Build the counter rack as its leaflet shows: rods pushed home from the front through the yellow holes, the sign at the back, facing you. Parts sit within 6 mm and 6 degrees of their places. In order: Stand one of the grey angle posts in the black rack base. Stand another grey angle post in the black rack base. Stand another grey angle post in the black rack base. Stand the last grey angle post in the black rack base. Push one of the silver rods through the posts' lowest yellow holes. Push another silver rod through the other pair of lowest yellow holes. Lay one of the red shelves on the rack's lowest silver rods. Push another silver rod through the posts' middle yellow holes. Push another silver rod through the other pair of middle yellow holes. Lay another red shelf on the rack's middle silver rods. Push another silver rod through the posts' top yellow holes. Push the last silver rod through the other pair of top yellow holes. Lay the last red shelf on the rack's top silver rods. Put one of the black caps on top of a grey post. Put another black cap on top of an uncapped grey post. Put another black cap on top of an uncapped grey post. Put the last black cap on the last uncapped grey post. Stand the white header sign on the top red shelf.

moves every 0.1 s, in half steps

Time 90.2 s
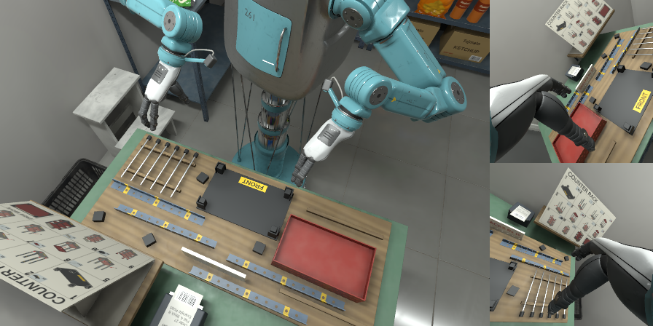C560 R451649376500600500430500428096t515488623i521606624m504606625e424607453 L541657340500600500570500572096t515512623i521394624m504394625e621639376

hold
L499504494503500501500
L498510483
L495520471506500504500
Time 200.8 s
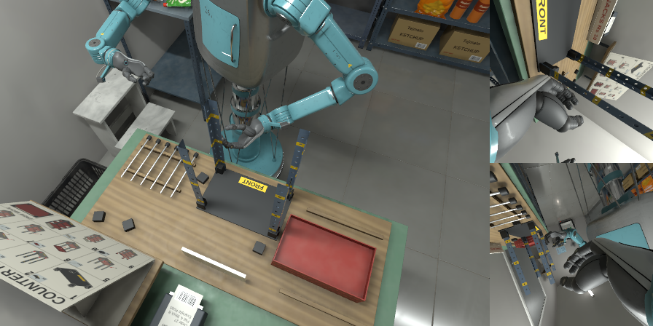C560 R415671430541473413588538530016t516531624i524562625m507562625e394665532 L484693391423440480546425547023t515472624i524434625m506434625e590665425

L474510511537504515500
L472510512536504513500
L471510510536504513500
L470508508536504513500
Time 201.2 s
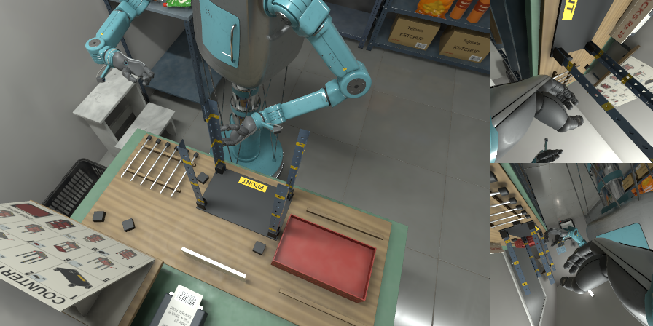C560 R415671430541473413588538530016t516531624i524562625m507562625e394665532 L478695393429439465556421524023t515472624i524434625m506434625e586669425

L472508507536502513500
L470508508538504512500
L470508508538504512500
L470508506536504513500
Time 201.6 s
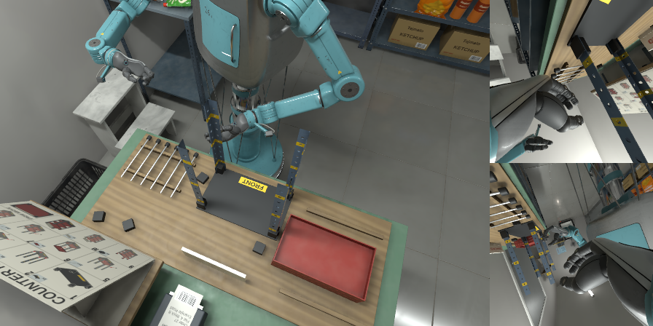C560 R415671430541473413588538530016t516531624i524562625m507562625e394665532 L472697394434443451564424502023t515472624i524434625m506434625e582672425

L470508506536504513500
L470508506538504512500
L470508506538504512500
L470508506537504511500
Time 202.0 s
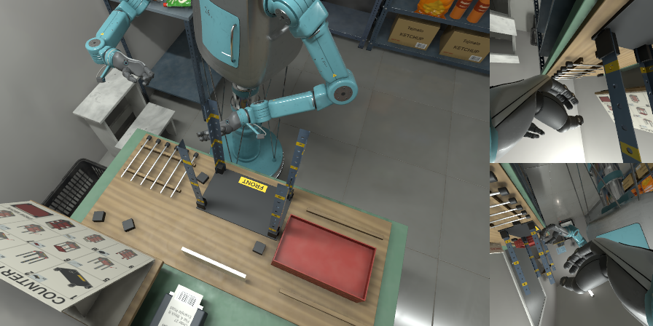C560 R415671430541473413588538530016t516531624i524562625m507562625e394665532 L466699395438452438572433480023t515472624i524434625m506434625e578675424

L468508507537504511500
L468508507538504510500
L467508505538504510500
L465506506538506510500
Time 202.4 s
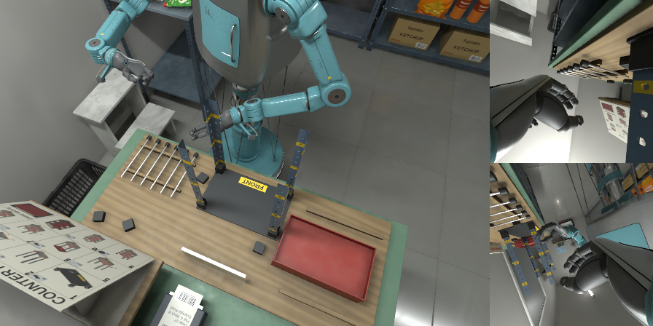C560 R415671430541473413588538530016t516531624i524562625m507562625e394665532 L459702396440465428576447462023t515472624i524434625m506434625e573678424

L464506509537506511500
L464508509538504510500
L462508510538504508500
L460508509538504508500
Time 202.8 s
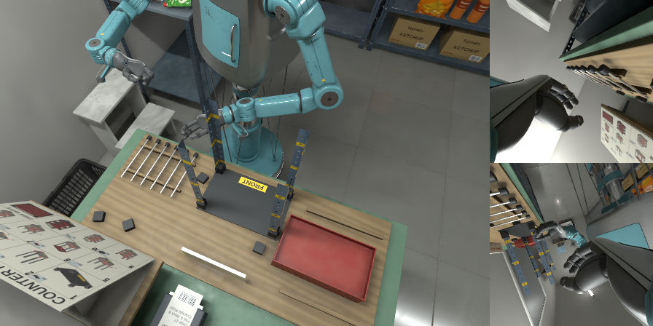C560 R415671430541473413588538530016t516531624i524562625m507562625e394665532 L451704397439481423578466447023t515472624i524434625m506434625e568682424

L459508512538504508500
L455510513539506507500
L453512517539506507500
L447514520538504505500
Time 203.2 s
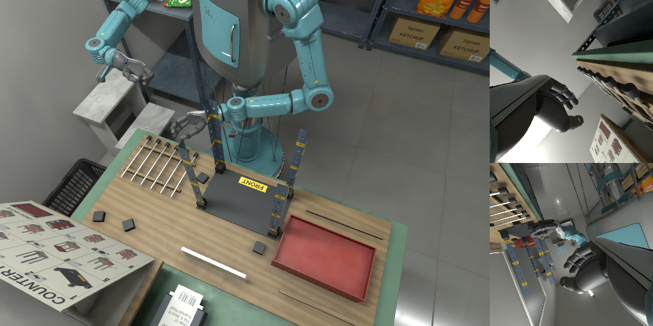C560 R415671430541473413588538530016t516531624i524562625m507562625e394665532 L442706400437500422577487438023t515472624i524434625m506434625e561685426

L441518525539502503500
L436520532538498501500
L429522538537492497500
L427524546533486490500
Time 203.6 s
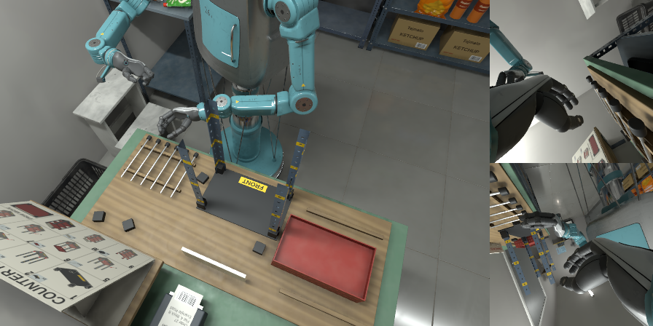C560 R415671430541473413588538530016t516531624i524562625m507562625e394665532 L428711406439520423579506439023t515472624i524434625m506434625e547689425

L429524549529480483500
L447520542521482485500
L476510523
hold
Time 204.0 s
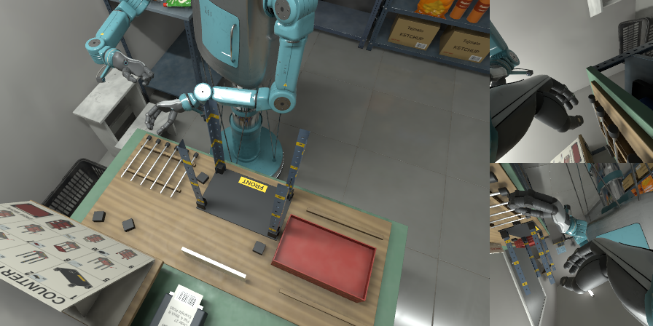C560 R414671430541473413588538530016t516531624i524562625m507562625e394665532 L418716414450537422586507449023t515472624i524434625m506434625e533690429

hold
hold
L481508516504490491500
L465516533510480484500
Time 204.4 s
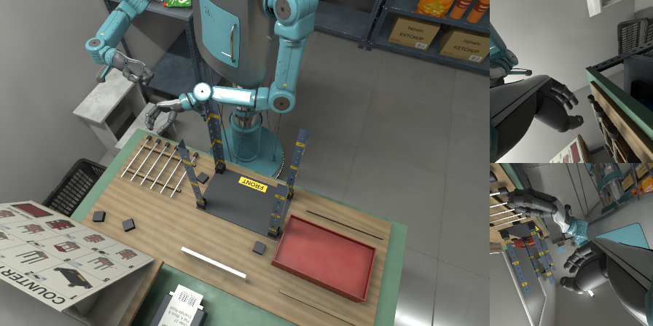C560 R415671430541473413588538530016t516531624i524562625m507562625e394665532 L417717415453539421587506451023t515472624i524434625m506434625e531691430

L467520537510480484500
L480524528505486488500
L493526513
L499524503501498497500
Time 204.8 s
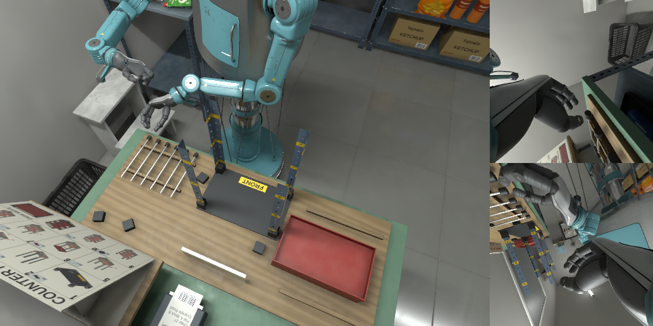C560 R415671430541473413588538530016t516531624i524562625m507562625e394665532 L412722421465546418592501461023t515472624i524434625m506434625e522691439

L500516500
hold
hold
hold
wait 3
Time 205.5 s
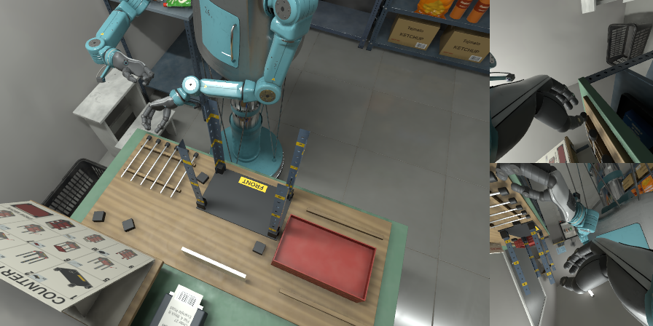C560 R415671430541473413588538530016t516531624i524562625m507562625e394665532 L412724421466546418592500461023t515472624i524434625m506434625e521691439

L498504492
L495508485
L490514476
L487516470
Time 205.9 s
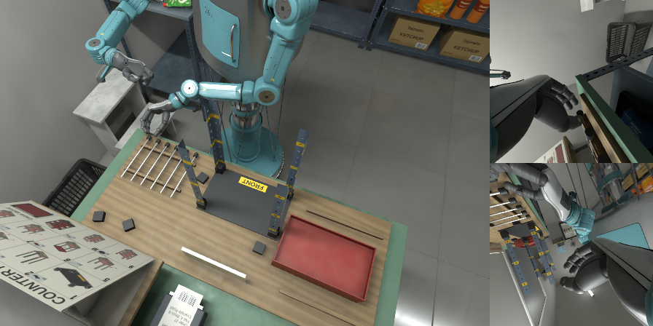C560 R415671430541473413588538530016t516531624i524562625m507562625e394665532 L411726417466546418592500461023t515472624i524434625m506434625e520690438

L490514471
L493512481
L497506490
hold
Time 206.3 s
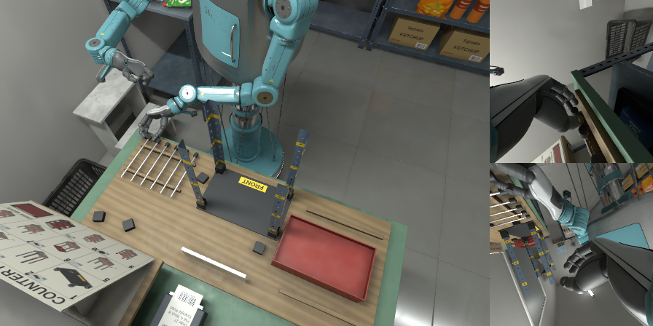C560 R415671430541473413588538530016t516531624i524562625m507562625e394665532 L410728413465546418592500461023t515472624i524435625m506434625e518690436

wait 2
Lt500498500i500502500m500502500
Lt500496500i500505500m500504500
Lm500504500
Lt500497500i500505500m500504500
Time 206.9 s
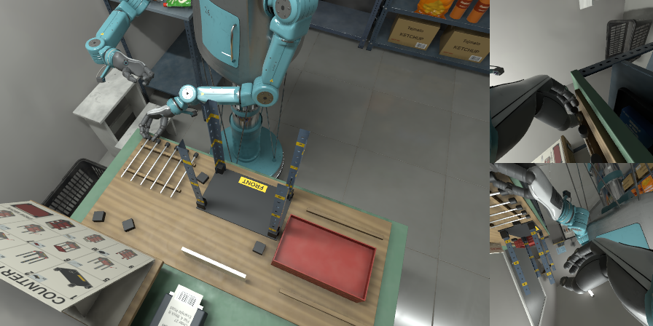C560 R415671430541473413588538530016t516531624i524562625m507562625e394665532 L410728413465546418592500461017t515469624i523438625m506437625e519690436

Lt500497500i500505500m500504500
Lt500497500i500505500m500504500
Lt500497500i500506500m500504500
Lt500502500i500506500m500499500
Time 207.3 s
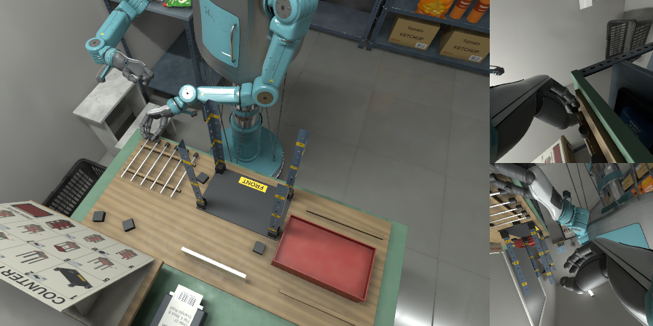C560 R415671430541473413588538530016t516531624i524562625m507562625e394665532 L410728413465546418592500461011t515468624i524443626m506441626e518690436

Lt500499500i500502500m500501500
Lt501489497i499504498m500505498
Lt502479493i498508496m500509496
Lt503475490i498511494m499511494
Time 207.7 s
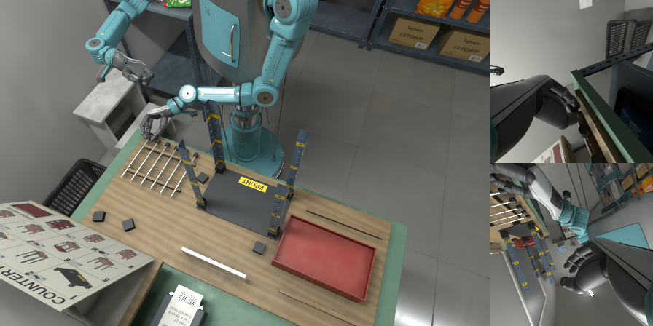C560 R415671430541473413588538530016t516531624i524562625m507562625e394665532 L410728413465546418592500461007t516466624i523445625m507442625e519690436

Lt501483494i499508496m499508496
Lt501485495i499507497
hold
Lt501483493i498507497m500509496
Lt501484495i498507498m500508497
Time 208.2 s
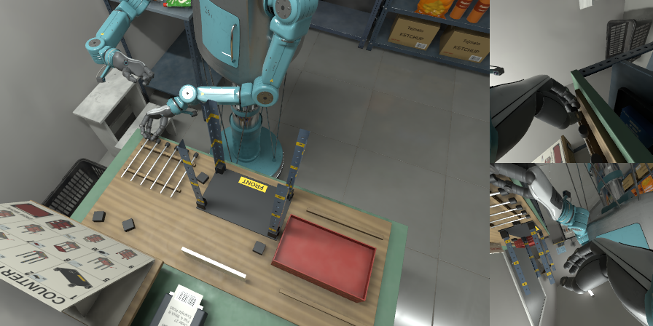C560 R415671430541473413588538530016t516531624i524562625m507562625e394665532 L410728413465546418592500461006t516465624i524446625m506442625e519690436

Lt501485495i498506498
Lt502485495
hold
hold
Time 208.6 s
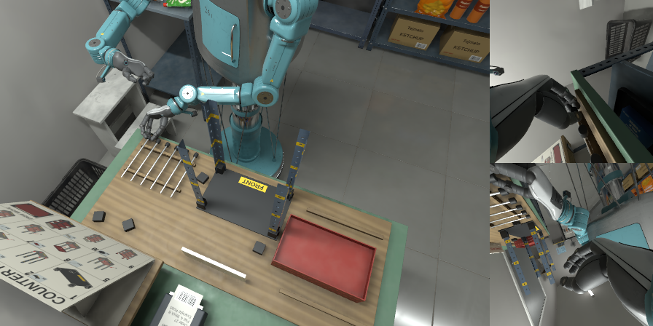C560 R415671430541473413588538530016t516531624i524562625m507562625e394665532 L410728413465546418592500461007t516465624i523446625m506442625e519690436

hold
Lt501485495
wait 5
L500494500496500502500
L500486500493502504500
L500474500488504508500
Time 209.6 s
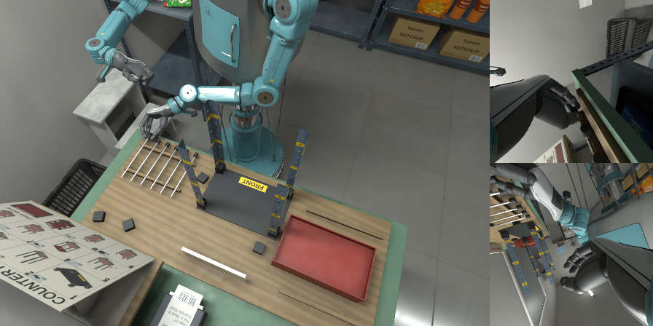C560 R415671430541473413588538530016t516531624i524562625m507562625e394665532 L410726413464544417592500461007t516465624i523446625m506442625e519690436

L501464497483506511500e516502487
L505460497481508512500
L514464497481508512500
L541472497482506513500
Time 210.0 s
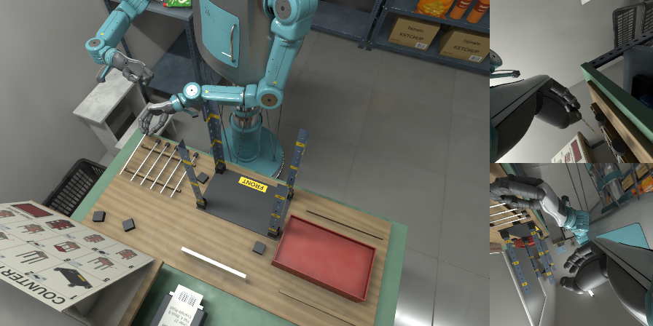C560 R415671430541473413588538530016t516531624i524562625m507562625e394665532 L411718413457530415590502456006t516464624i523446625m506441625e523690433

L571478498484504513500
L596486499487504509500
L607492500489504505500
L615496503491504504500
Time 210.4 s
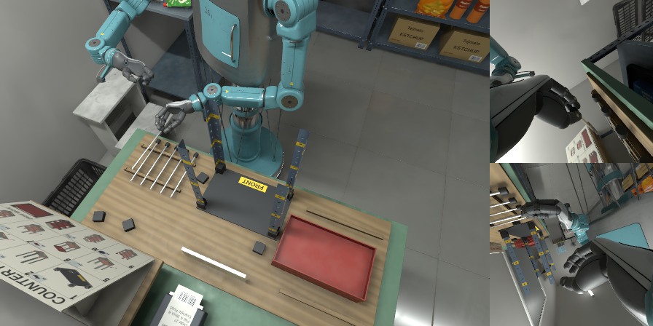C560 R415671430542473413588538530016t516531624i524562625m507562625e394665532 L429714413452519414588503452006t516464624i523446625m506441625e543691431

L616498504
L616502509496502500500e602466480
L614506512e594460478
L613510520498500496500
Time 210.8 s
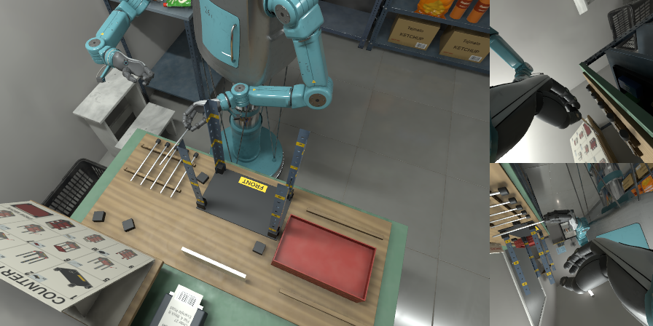C560 R415671430542473413588538530016t516531624i524562625m507562625e394665532 L453715415450517415587502450006t516464624i523446625m506441625e565684427

L611512525500500496500
L611512529500498496500
L609512530503498496500
L609512530503498496500
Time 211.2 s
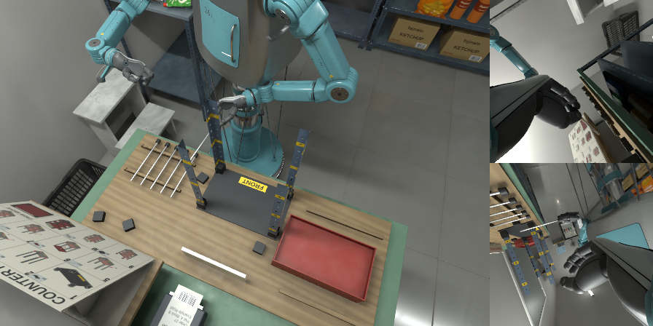C560 R415671430542473413588538530016t516531624i524562625m507562625e394665532 L477717421451519415587500450006t516464624i523446625m506441625e581673425

L609512530503498496500
L612510527503496496500
L613508520504496496500
L614506508503496496500
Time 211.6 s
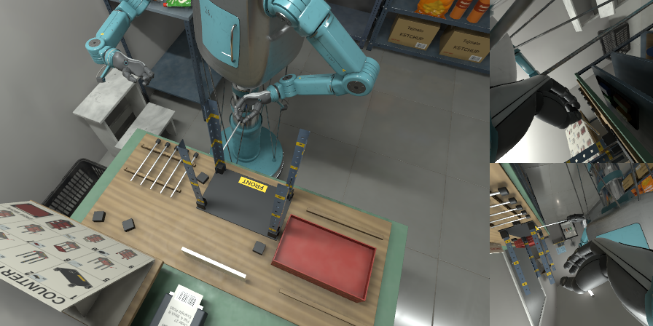C560 R415671430542473413588538530016t516531624i524562625m507562625e394665532 L500719427453524415587499451006t516464624i523446625m506441625e591662422

L613504497504496498500
L612500486504494498500
L612498477
L610496469502496499500
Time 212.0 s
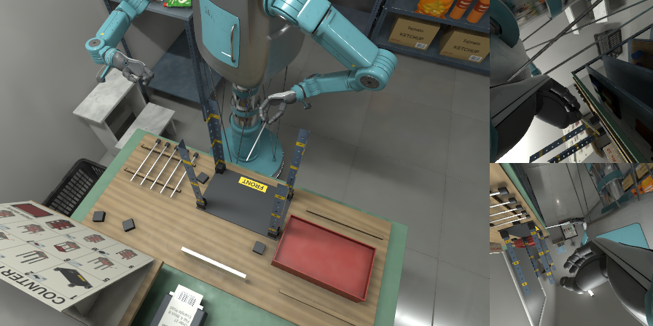C560 R415671430541473413588538530016t516531624i524562625m507562625e394665532 L524719425455527415589499454006t516464624i523446625m506441625e597650416

L609494463503496501500
L607492460504496500500
L603488455504496500500
L591486450
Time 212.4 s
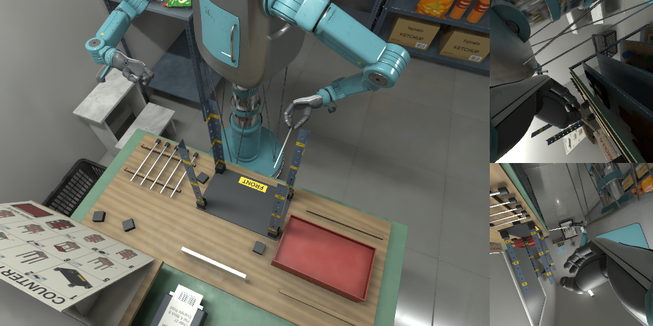C560 R415671430541473413588538530016t516531624i524562625m507562625e394665532 L547718417457530415589501455006t516464624i523446625m506441625e598640409

L574488447503498501500
L545492451503498501500
L518496455
L499498462
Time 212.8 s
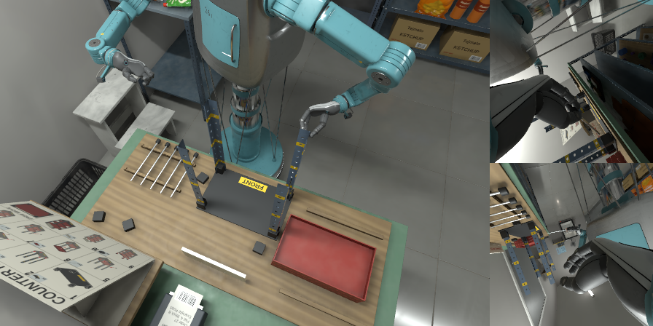C560 R415671430541473413588538530016t516531624i524562625m507562625e394665532 L558716407457531415590502456006t516464624i523446625m506441625e596635403

L493500472
L493500486
hold
hold
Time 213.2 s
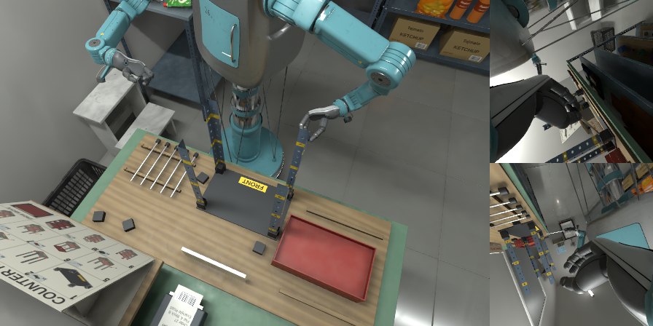C560 R415671430541473413588538530016t516531624i524562625m507562625e394665532 L557716403458531415590502456006t516464624i523446625m506441625e596634402

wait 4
L499500498498500501500
L498500496495498503500
L496500493491496504500
L496502491489496505500
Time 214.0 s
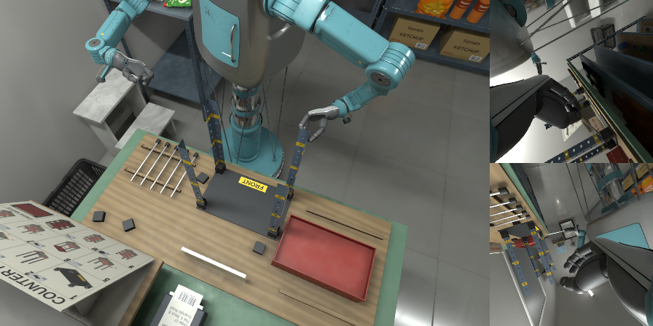C560 R415671430541473413588538530016t516531624i524562625m507562625e394665532 L557715402458528414590502457006t516464624i523446625m506441625e596636403

L494502492491498504500
L495500494493498504500
L498500496
hold
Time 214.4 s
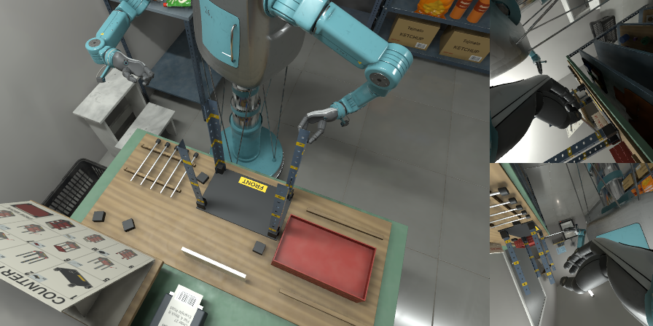C560 R415671430541473413588538530016t516531624i524562625m507562625e394665532 L556715401459522411591502458006t516464624i523446625m506441625e596638404

hold
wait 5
L499500498
L497502495
L496502491498500501500
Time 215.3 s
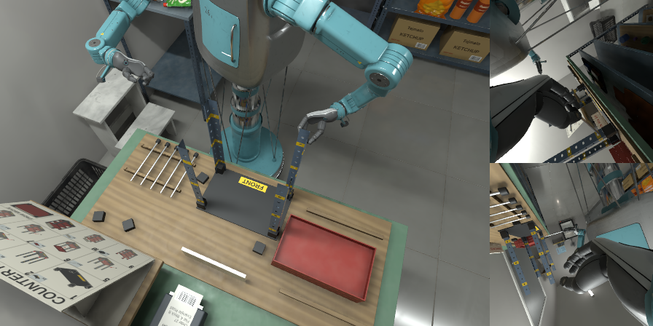C560 R415671430541473413588538530016t516531624i524562625m507562625e394665532 L555716400459522411591502458006t516464624i523446625m506441625e596638404

L495500489
L495500489
L495500489
L495500489
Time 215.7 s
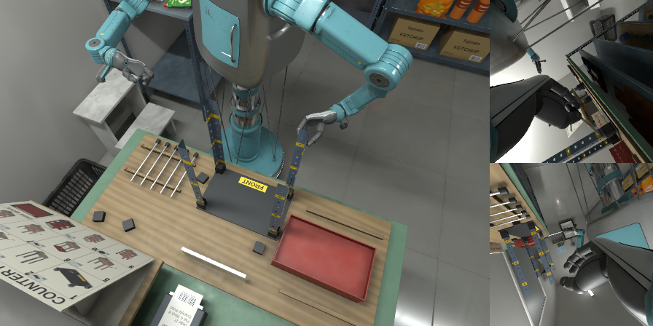C560 R415671430541473413588538530016t516531624i524562625m507562625e394665532 L554716398459521411591502458006t516464624i523446625m506441625e596637404

L494498487
L500500500
hold
hold
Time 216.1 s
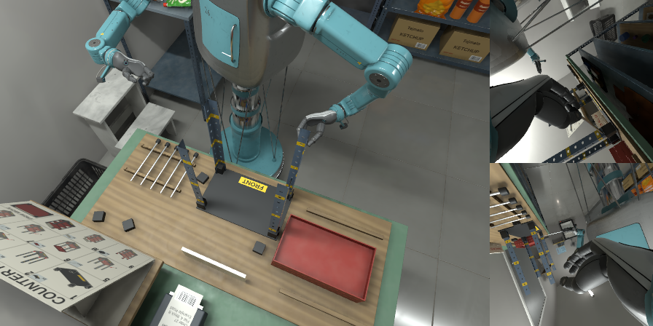C560 R415671430541473413588538530016t516531624i524562625m507562625e394665532 L554716398459521411591502458006t516464624i523446625m506441625e596637404

hold
hold
hold
hold
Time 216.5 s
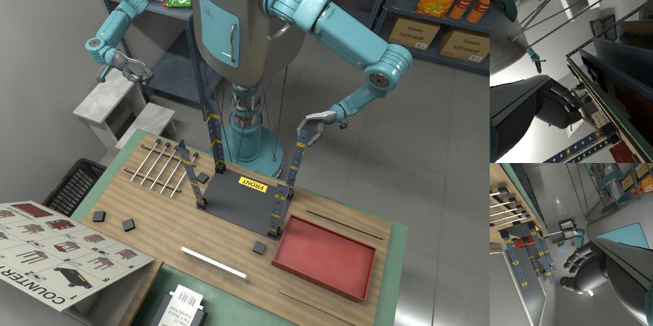C560 R415671430541473413588538530016t516531624i524562625m507562625e394665532 L554716398459521411591502458006t516464624i523446625m506441625e596637404

hold
hold
L504498509
L508498516
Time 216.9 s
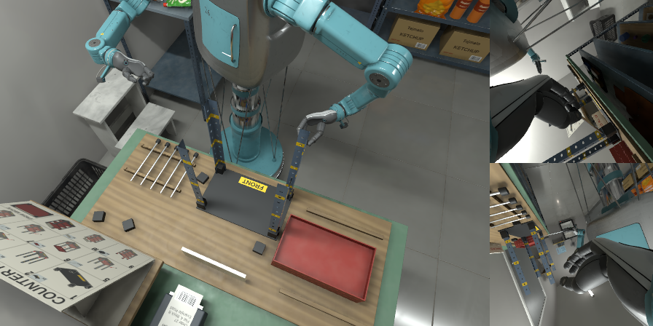C560 R415671430541473413588538530016t516531624i524562625m507562625e394665532 L555716399459521411591502458006t516464624i523446625m506441625e596637404

L507500514498502501500
L506502508496502500500
hold
hold
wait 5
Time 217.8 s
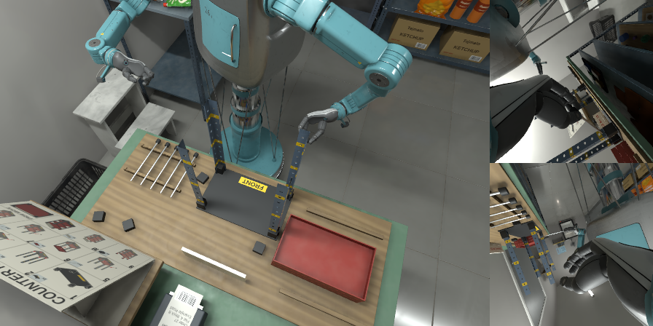C560 R415671430541473413588538530016t516531624i524562625m507562625e394665532 L556716401458520411591501458006t516464624i523446625m506441625e596638405

L499502498500502500500
L496502493
L496502491
L496500491
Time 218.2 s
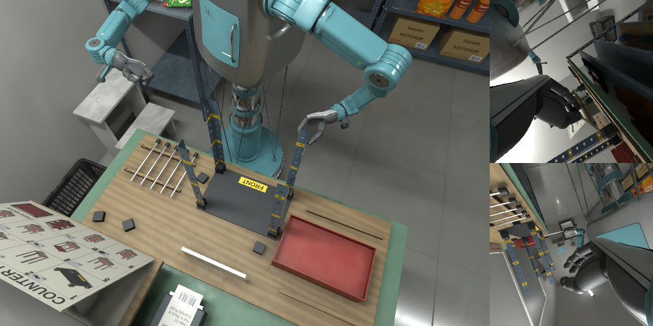C560 R415671430541473413588538530016t516531624i524562625m507562625e394665532 L555716400457520412590501457006t516464624i523446625m506441625e596638405

L496500493
L496500493
L496500491
L496500488
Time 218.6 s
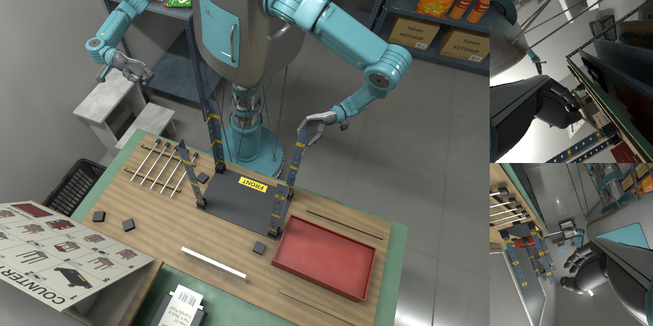C560 R415671430541473413588538530016t516531624i524562625m507562625e394665532 L555716398457520412590501457006t516464624i523446625m506441625e596638404

L496500488
L500500500
hold
hold
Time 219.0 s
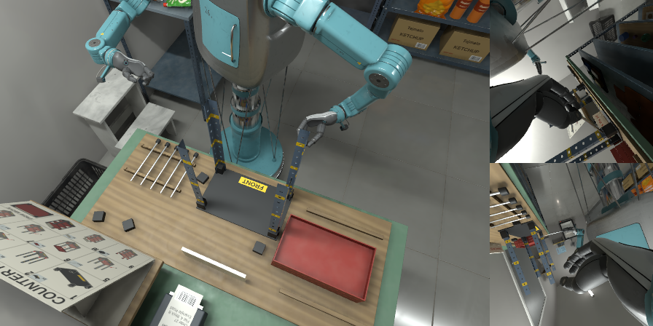C560 R415671430541473413588538530016t516531624i524562625m507562625e394665532 L555716398457520412590501457006t516464624i523446625m506441625e596638404

hold
hold
hold
L504498507
L506498513
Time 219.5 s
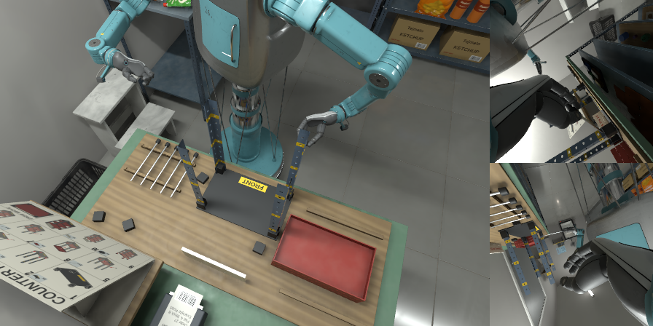C560 R415671430541473413588538530016t516531624i524562625m507562625e394665532 L555716398457520412590501457006t516464624i523446625m506441625e596638404

L504496513495500503500
L503494510489502505500
L500496504489502505500
L500498500493502504500
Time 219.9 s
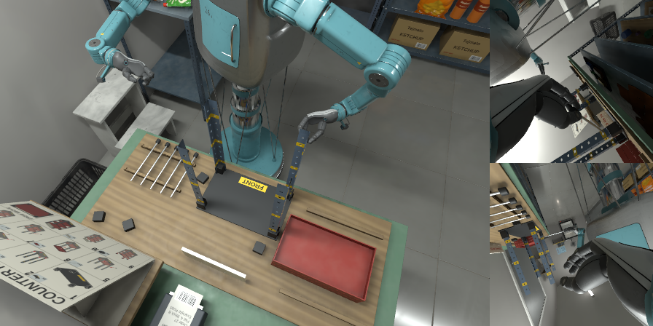C560 R415671430541473413588538530016t516531624i524562625m507562625e394665532 L555715400456514411590501456006t516464624i523446625m506441625e597640406

L500498500
L498498501498500501500
hold
L500500500
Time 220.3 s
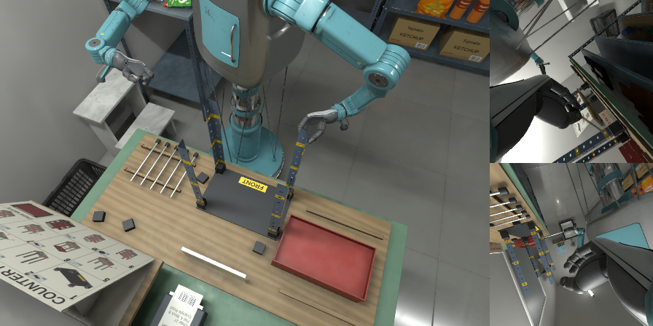C560 R415671430541473413588538530016t516531624i524562625m507562625e394665532 L555715400456512411590501456006t516464624i523446625m506441625e597640407

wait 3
L499502498
L496502493498500501500
L496502491
L496500493
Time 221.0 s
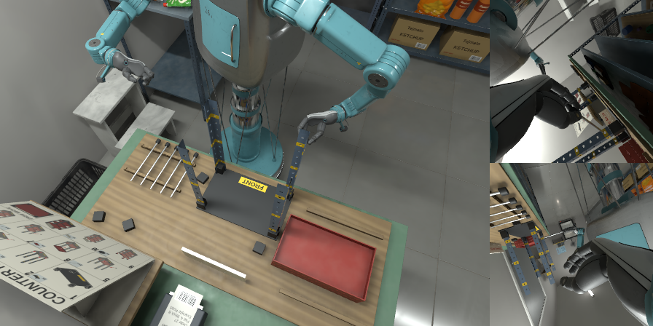C560 R415671430541473413588538530016t516531624i524562625m507562625e394665532 L555715399456511411590501456006t516464624i523446625m506441625e597641407

L497500495
L496500493
L496500488
L496500488
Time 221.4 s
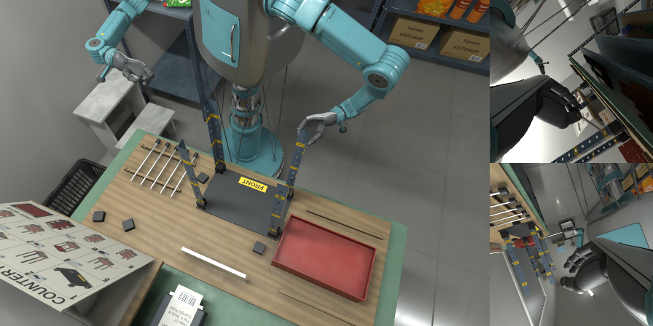C560 R415671430541473413588538530016t516531624i524562625m507562625e394665532 L554715398456511411590501456006t516464624i523446625m506441625e596640406

L495500489
L496500491
hold
hold
